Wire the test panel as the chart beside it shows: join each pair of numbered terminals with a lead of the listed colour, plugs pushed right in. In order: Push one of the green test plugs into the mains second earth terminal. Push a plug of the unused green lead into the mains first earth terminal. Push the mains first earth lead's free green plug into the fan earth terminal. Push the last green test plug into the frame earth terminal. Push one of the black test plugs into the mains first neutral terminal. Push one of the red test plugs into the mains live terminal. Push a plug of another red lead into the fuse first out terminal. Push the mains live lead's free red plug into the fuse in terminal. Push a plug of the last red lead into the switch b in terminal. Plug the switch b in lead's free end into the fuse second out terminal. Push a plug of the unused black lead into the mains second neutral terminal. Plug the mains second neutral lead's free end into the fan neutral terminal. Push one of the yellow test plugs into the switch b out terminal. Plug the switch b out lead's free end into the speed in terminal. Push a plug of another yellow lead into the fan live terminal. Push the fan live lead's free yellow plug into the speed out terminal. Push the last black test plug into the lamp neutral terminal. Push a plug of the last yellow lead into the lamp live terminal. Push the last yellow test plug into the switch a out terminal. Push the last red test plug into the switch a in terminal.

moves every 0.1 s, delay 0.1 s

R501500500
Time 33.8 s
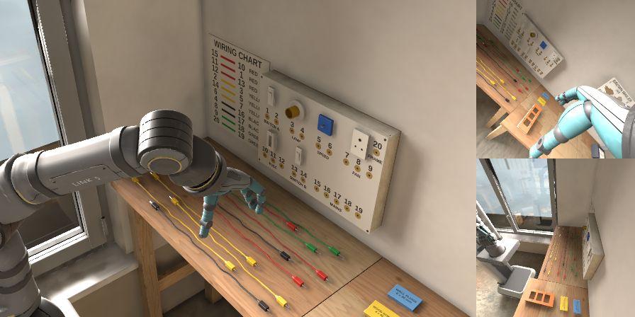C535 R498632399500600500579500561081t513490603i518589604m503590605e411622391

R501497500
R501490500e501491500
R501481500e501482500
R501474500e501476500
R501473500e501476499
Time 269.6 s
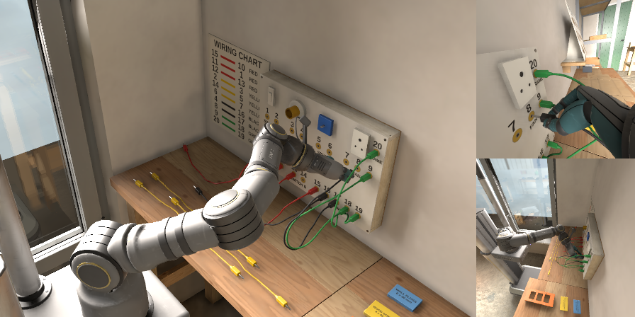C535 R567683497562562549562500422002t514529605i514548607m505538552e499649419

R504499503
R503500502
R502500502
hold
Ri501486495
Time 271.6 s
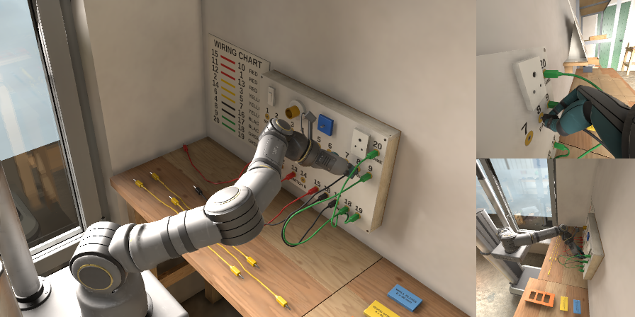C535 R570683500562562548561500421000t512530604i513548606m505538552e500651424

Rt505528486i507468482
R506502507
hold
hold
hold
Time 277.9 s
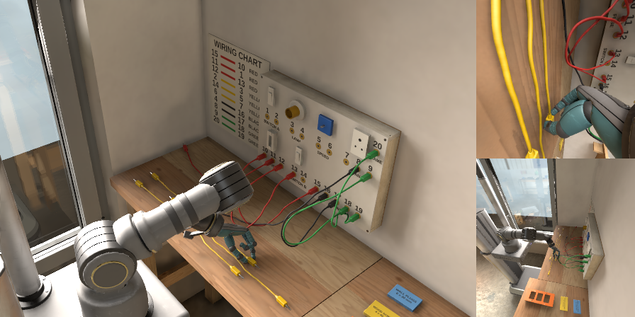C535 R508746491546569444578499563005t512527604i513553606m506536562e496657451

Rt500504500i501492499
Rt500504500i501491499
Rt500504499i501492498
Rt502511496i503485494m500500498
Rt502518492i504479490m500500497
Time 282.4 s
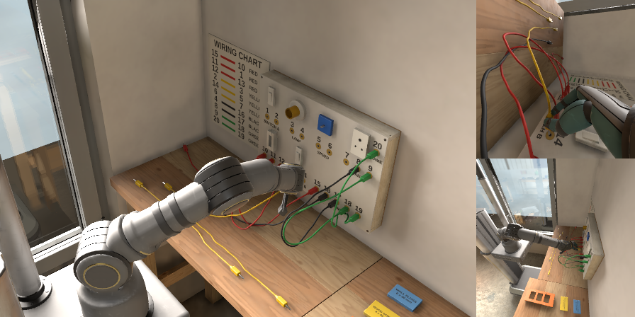C535 R537716530553571546434500575001t515530604i514549606m506538553e495642433

R501500502
R504500502
R504500503e499500506
R504499503e498499507
R503499503e498499507
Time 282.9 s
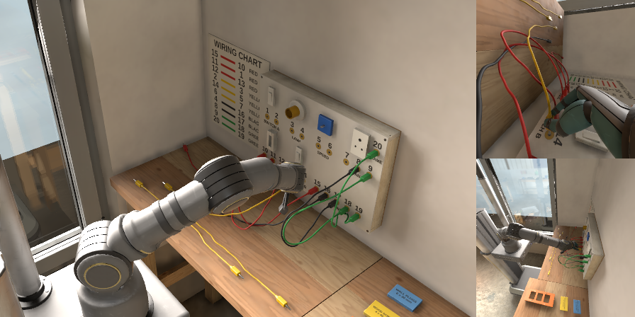C535 R538716531553571546434500575001t514529604i513549606m506538553e495642434

R504499502e499501505
R503500502e500502503
R502500501e500501501
R500500500t500512496i502487495
Rt500514496i503485495
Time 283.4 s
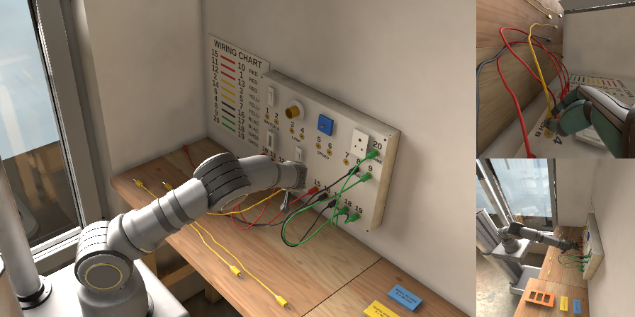C535 R539716532553571546434500575001t514529604i513549606m506538553e494642436

hold
hold
hold
hold
R502500501501500500500t499511496i500487495
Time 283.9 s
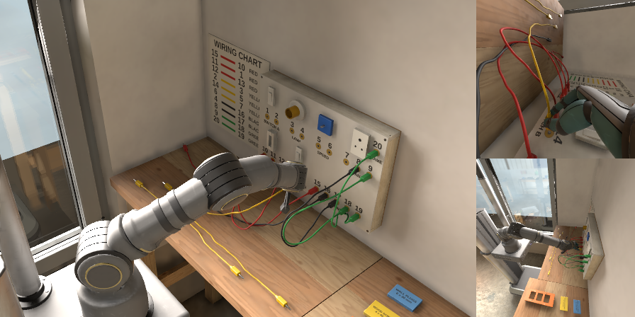C535 R539716532553571546434500575001t514530605i515549606m506538553e494642436

R504500501t500513495i501486494
R507500502t500515494i502484493
R509500504t500518493i503481492
R509500505t501521491i503478490
R508500505t501523490i502475488
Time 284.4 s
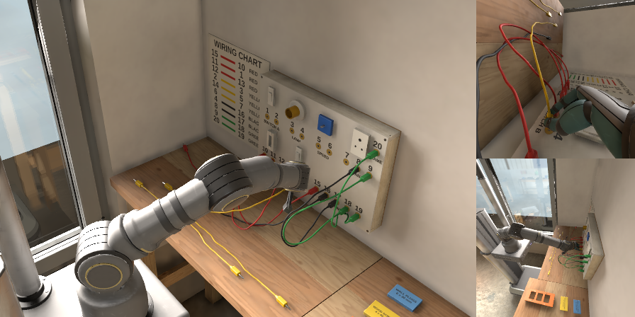C535 R541716533553571547434500575000t515530604i516549606m506538553e495643437

R509500506t501525488i502473486
R510500506t502528486i505471484
R510500506
R510500505501501499500t501527486
R510500505i505471484
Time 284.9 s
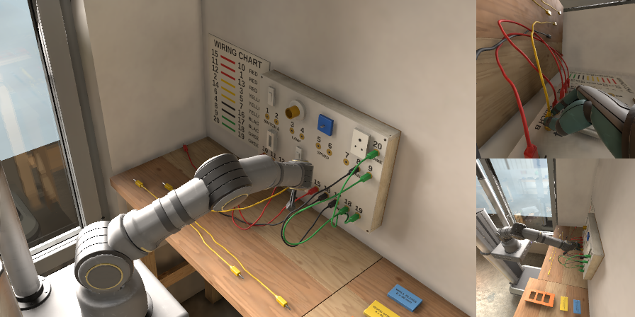C535 R543716534552571547433499575000t517531604i514548606m506538553e495645439

hold
hold
hold
R503502502t499514495i502484494
R499502500500500500500t499500500i500499500
R498502500t500499500i500501500
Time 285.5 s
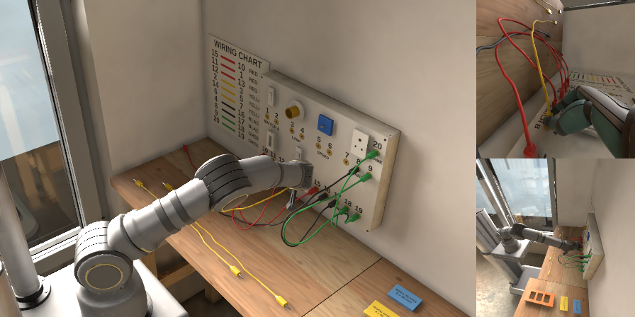C535 R543716534553570547434499575000t518530604i514549606m506538553e495645439

Rt500499500i500501500
Rt501499500i500502500
R500500500t501499500i500503500
R496494497t498495500i499506500m500499504
R491487493501501501500t496494500i499505499
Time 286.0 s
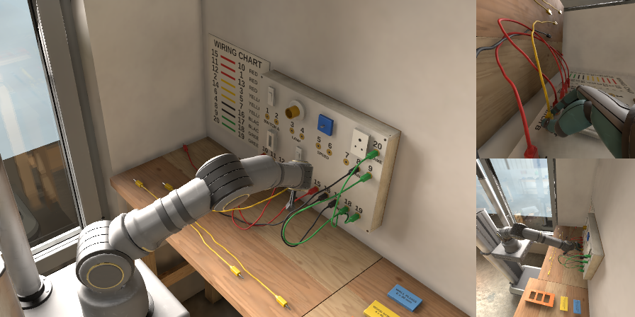C535 R543717534553571547434499575005t518527604i514551606m506538553e495645439

R481480490501502502500t495495500i499503499m500500505
R473478490500503506500t497499500m500498504
R468481493499506513500t499501500m500498504
R468486498500510519500m500499503e486481495
R470491502500513524500t500501500e490487498
